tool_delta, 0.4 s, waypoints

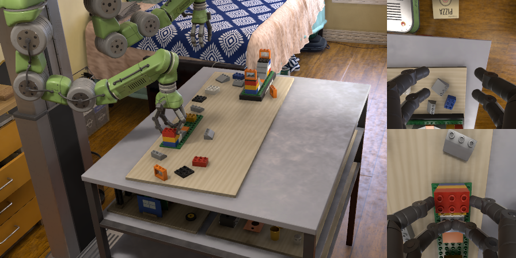R -138 848 1565, 0 100 0, -94 0 34, 44, tips 18 -29 146, 18 31 146, -18 7 141, -18 -7 141. L -14 743 2187, 0 100 0, 39 0 92, 64, tips 19 40 146, 18 -40 146, -18 -41 147, -18 41 147. Base. Camera 923, -3 48 88, 100 7 0

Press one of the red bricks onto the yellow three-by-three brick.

R511501481500500506519t500486501i500512501m500525505r500475505 L500500500500500500501t500500500i500500500m500500500r500500500 B500500500
